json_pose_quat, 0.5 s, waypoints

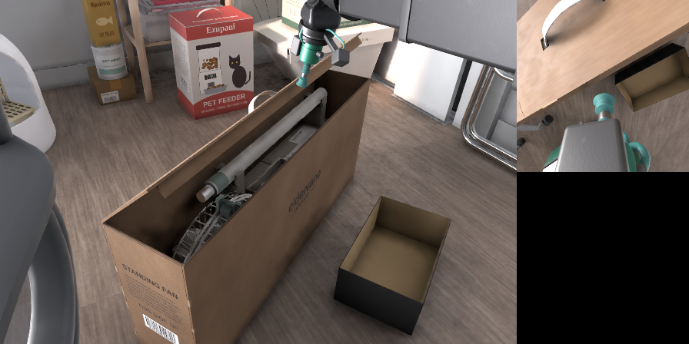R 694 494 499, 4 19 -98, 84 -54 -7, 40. Camera -74 332 839, 77 26 -59, 32 -95 0
{"arm": {"position": [0.694, 0.494, 0.499], "rotation": [0.072, -0.876, -0.473, -0.063], "gripper": 0.040}}

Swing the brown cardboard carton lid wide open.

{"arm": {"position": [0.692, 0.484, 0.465], "rotation": [0.220, -0.876, -0.395, -0.169]}}
